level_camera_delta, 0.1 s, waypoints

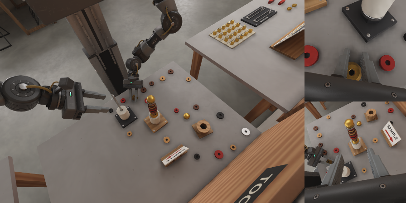R -215 408 252, 66 71 25, 35 0 -94, 47. L -198 735 467, -11 71 -70, -99 1 16, 22. Base. Camera 756, -9 85 52, 99 11 0

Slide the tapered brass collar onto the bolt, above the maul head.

R500500501 L500503515500500501500 B500500500
